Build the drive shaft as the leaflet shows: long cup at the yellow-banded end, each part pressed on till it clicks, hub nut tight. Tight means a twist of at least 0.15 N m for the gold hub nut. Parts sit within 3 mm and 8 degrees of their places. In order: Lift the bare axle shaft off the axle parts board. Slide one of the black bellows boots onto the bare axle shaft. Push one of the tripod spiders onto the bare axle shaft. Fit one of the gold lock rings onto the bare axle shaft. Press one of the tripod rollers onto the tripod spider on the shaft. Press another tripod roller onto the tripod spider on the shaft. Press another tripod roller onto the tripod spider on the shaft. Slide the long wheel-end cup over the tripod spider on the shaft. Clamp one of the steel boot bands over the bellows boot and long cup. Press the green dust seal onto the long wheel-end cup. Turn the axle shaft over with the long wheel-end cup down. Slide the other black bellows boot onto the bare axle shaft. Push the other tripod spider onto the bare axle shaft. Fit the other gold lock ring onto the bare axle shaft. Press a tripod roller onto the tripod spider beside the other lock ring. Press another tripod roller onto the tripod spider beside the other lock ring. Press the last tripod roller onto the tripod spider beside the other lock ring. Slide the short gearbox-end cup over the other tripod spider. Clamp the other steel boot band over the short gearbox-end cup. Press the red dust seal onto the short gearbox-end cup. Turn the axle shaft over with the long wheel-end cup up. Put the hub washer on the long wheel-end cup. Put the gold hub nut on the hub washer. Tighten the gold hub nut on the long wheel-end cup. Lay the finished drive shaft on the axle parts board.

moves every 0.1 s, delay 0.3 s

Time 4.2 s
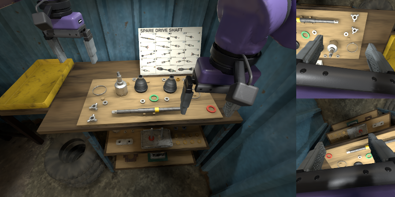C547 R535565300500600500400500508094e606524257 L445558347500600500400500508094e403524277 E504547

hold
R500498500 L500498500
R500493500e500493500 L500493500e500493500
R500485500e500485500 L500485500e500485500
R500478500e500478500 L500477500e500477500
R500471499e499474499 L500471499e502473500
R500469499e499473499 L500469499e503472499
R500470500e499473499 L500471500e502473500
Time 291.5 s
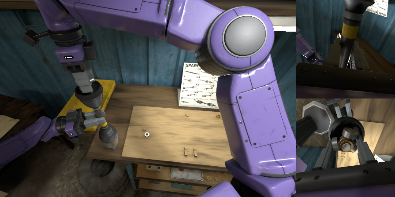C545 R455565329501600501482499598045e535524305 L458606331597499525475500597025e377584241 E477545

R500499498500515500500
R500499497500529500500
R499499497501541500500
R499499496501550500500
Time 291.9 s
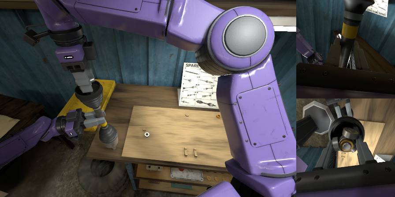C545 R456565329501600500484500599044e535524305 L458606331597499525475500597025e377584241 E477545

R498499497501553500500
R498499497500554500500
R497500497500555500500
R497500498501555500500
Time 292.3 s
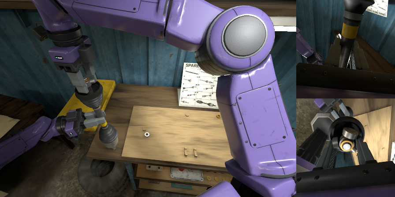C545 R455565328501600501527499596044e534523304 L458606331597499525475500597025e377584241 E477545

R497500498501555500500
R497499499501554500500
R497499500500554501500
R497499501501554501500e496497494
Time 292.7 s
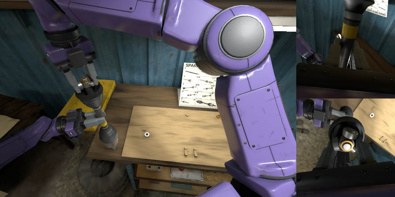C545 R454565328501600500581499559044e533523303 L458606331597499525475500597025e377584241 E477545

R498500501501552500500
R499499500500542500500
R499499499500530500500
R499499500500516500500
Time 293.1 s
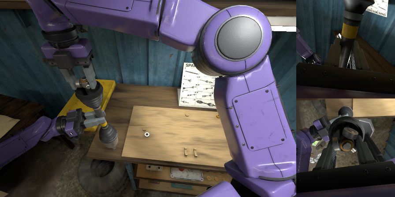C545 R453565328501600500600499497044e531523302 L458606331597499525475500597025e377584241 E477545

R500500500500507500518
hold
hold
R501499498
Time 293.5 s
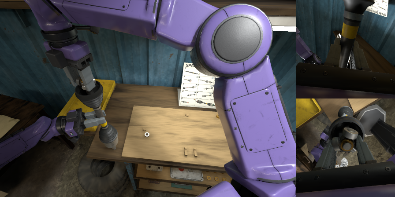C545 R452565328501600500590499456044e530522301 L458606331597499525475500597025e377584241 E477545

hold
hold
hold
R500495499
R500489499
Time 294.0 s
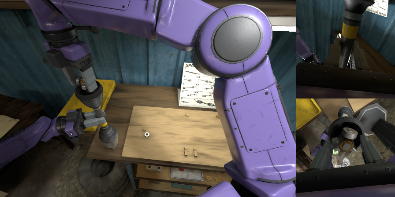C545 R452565328501600500589499455062e530522301 L458606331597499525475500597025e377584241 E477545

R500475499
R501463499
R504455500501500500500
R509455502502500501484
R525468511505500502500
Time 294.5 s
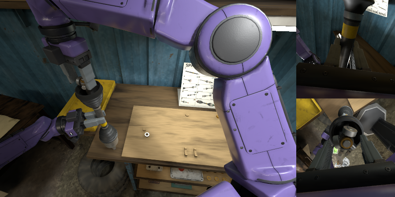C545 R452561328501600499589499455062e529522299 L458606331597499525475500597025e377584241 E477545

R542483520508500504500
R559502526510499504500
R566516528512498504500
R566531525514498502500e581496507
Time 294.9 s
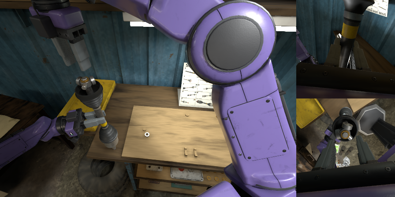C545 R455547330500600502589501455046e528519295 L458606331597498525475499597025e377584241 E477545

R559543520516498500500
R550555514517497497500
R542563509517496495500
R534569504516496493500
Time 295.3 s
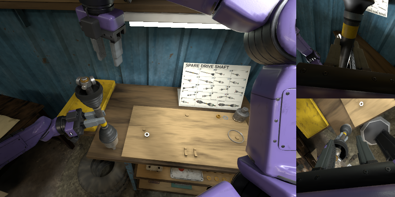C545 R476551339495599516590512457046e554515298 L457606331597499525475500597025e376584241 E477545

R528572500516496493500
R521575497515495493500
R516576494515495492500
R511576491515495492500
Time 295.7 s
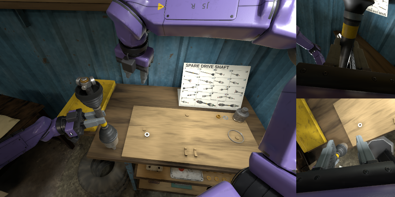C545 R492572344498593536592516464046e574519300 L458606331597499524476499597025e377584241 E477545

R507576489514494492500
R504576488514494492500
R502577488514494492500
R500577487514494492500e420517519
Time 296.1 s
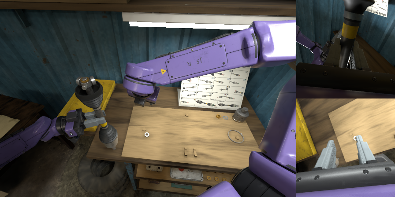C545 R498599343504585553595513472046e574521303 L458606331597499525475500597025e376584241 E477545

R497576486513493492500
R495574486513493492500
R495571488512493493500
R496563494509495495500
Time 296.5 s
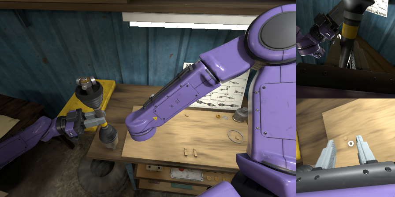C545 R500626340508574567598507480046e553525310 L458606331597499525475500597025e377584241 E477545

R498553500506497497500e454547504
R499536504e473534502
R500521504
R500509502
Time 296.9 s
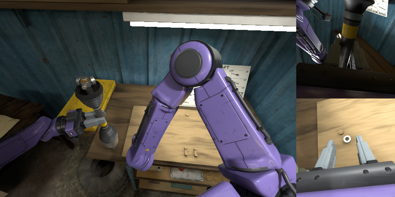C545 R499651336509563577599501488046e525541314 L458606331597499525475500597025e377584241 E477545

hold
hold
hold
hold
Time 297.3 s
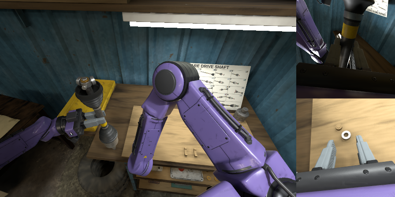C545 R498661337509561578599500489046e517550315 L458606331597499525475500597025e377584241 E477545

hold
R501501502
R501504506
R502511514
R503517522
R503521526
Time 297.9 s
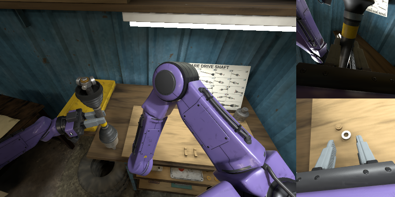C545 R498662338509561578599500489046e518550315 L458606331597499525475500597025e377584241 E477545

R504520527500499501500
R503517522
R502512516
R501508510500500500500
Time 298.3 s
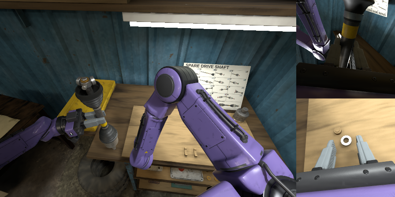C545 R499668345509561578599500489046e519555318 L458606331597499525475500597025e377584241 E477545

R500504505
hold
R501500500500500500460
R501500499500500500460
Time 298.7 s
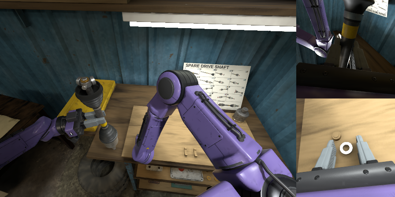C545 R499672351508561578599500490046e521559320 L458606331597499525475500597025e377584241 E477545

R501500499500500500462
hold
R500499499
R500496499
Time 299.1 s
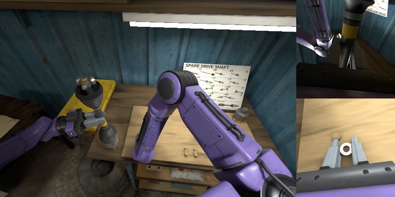C545 R500673352508562578599500490026e521560320 L458606331597499525475500597025e377584241 E477545

R500491499
R499480498e503481496
R496470495499498502500e507473494
R485469482497495505500e508470493
R472475468495490508500e506475493
R459483453493486511500e501484493
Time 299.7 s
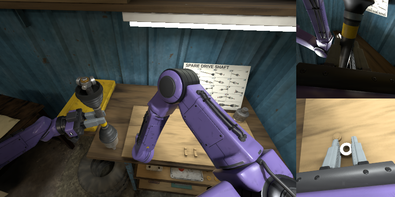C545 R499670352508562578600500490026e522557320 L458606331597499525475500597025e377584241 E477545

R450488444492483514500e497491494
R446489438491481516500e496495495
R444487437491479516500e496497496
R444482438491478516500e499496497
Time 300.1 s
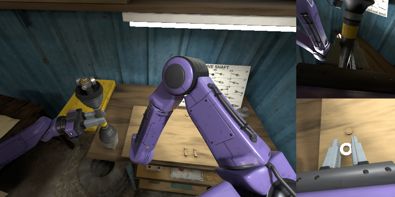C545 R491661342495566575600508500026e523548318 L458606331597499525475500597025e377584241 E477545

R444477439491477516500
R445472439492475517500e510504508
R445468440493474517500
R446464441494472516500
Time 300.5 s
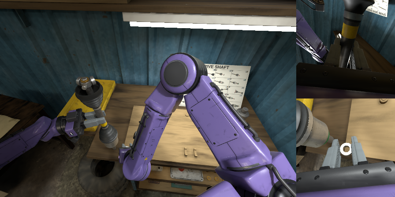C545 R472656321466570563594527521026e522546316 L458606331597499525475500597025e377584241 E477545

R448461442496470515500e506500503
R450458441498468515500e505499502
R451457440500465515500e504500502
R454456440502462514500e504501502
